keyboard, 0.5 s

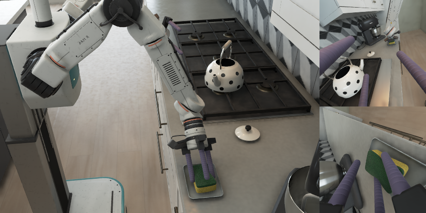R 115 774 742, 15 65 -74, -91 38 16, 61. L 39 570 1332, 44 7 -90, -90 12 -43, 116. Camera 814, -2 56 83, 100 3 0

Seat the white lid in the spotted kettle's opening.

R> r2 z28
